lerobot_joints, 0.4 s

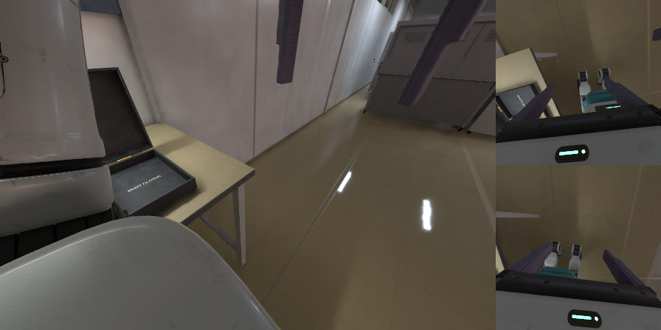R joints 153 11 -128 65 -28 104 -141, 426 -110 1124, 0 0 -100, 0 -100 0, 128. L joints 164 24 -122 80 152 -109 47, 338 157 1155, 0 0 -100, 0 -100 0, 128. Torso joints 199. Base. Head 49 36. Camera 128 66 1184, 54 61 -58, 75 -66 0
{"right_j1.pos": 153.5, "right_j2.pos": 11.0, "right_j3.pos": -128.4, "right_j4.pos": 64.8, "right_j5.pos": -28.0, "right_j6.pos": 104.1, "right_j7.pos": -140.7, "right_grip.pos": 100, "left_j1.pos": 163.7, "left_j2.pos": 24.4, "left_j3.pos": -122.2, "left_j4.pos": 80.3, "left_j5.pos": 151.7, "left_j6.pos": -109.3, "left_j7.pos": 47.0, "left_grip.pos": 100, "t1.pos": 199.0, "forward.pos": 0.0, "left.pos": 0.0, "turn_left.pos": 0.0, "pan.pos": 48.8, "tilt.pos": 35.5}

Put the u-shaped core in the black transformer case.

{"right_j1.pos": 153.7, "right_j2.pos": 11.1, "right_j3.pos": -128.4, "right_j4.pos": 65.0, "right_j5.pos": -28.0, "right_j6.pos": 104.0, "right_j7.pos": -140.6, "right_grip.pos": 100, "left_j1.pos": 163.8, "left_j2.pos": 24.4, "left_j3.pos": -122.2, "left_j4.pos": 80.4, "left_j5.pos": 151.7, "left_j6.pos": -109.3, "left_j7.pos": 47.1, "left_grip.pos": 100, "t1.pos": 198.9, "forward.pos": -92.0, "left.pos": 0.0, "turn_left.pos": 0.0, "pan.pos": 48.8, "tilt.pos": 35.5}
